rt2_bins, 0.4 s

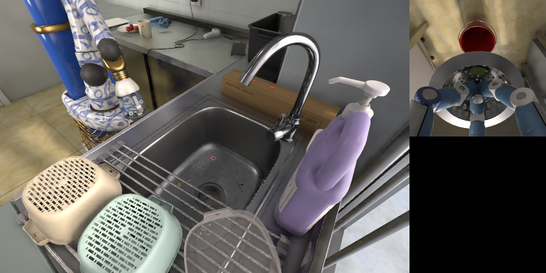R 399 -29 736, 35 -5 -94, 59 79 18, 2, tips 0 -10 145, 7 3 145, -8 4 145. Base. Camera 1000 -368 1234, -43 57 -70, 79 61 2

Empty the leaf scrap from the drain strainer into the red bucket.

0 128 128 118 128 128 128 255 128 128 128 128 128 128 128 128 128 128 128 128
